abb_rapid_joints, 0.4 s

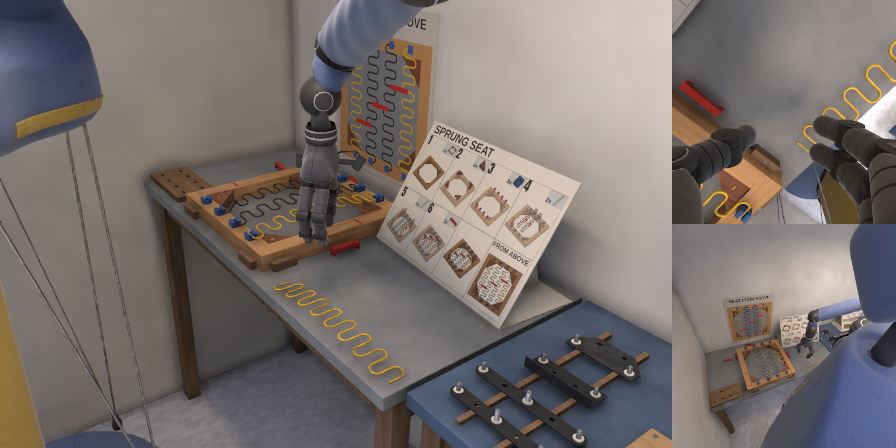R joints 80 86 -113 133 -65 -22 -64, 385 -491 130, 0 0 -100, -96 -28 0, 55, tips 0 -39 177, 15 38 179, -15 38 178. Torso joints 885. Base. Camera -542 -1128 696, 75 49 -45, 55 -84 0
MoveAbsJ [80.3,86.1,-112.9,132.7,-65.3,-22.3,-64.1], vmax, fine, tool0;
g_MoveTo 54.7;
Set_thumb [0.0,-39.2,176.7];
Set_index [15.2,38.1,178.6];
Set_middle [-15.2,37.8,178.2];
Set_torso [885.0];
Set_base [0.0,0.0,0.0];

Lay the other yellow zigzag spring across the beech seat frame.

MoveAbsJ [76.2,100.3,-113.2,132.8,-59.7,-21.8,-51.9], vmax, fine, tool0;
Set_thumb [0.0,-39.3,176.7];
Set_index [15.2,38.2,178.6];
Set_middle [-15.2,37.9,178.1];
Set_base [-0.1,-0.1,0.0];
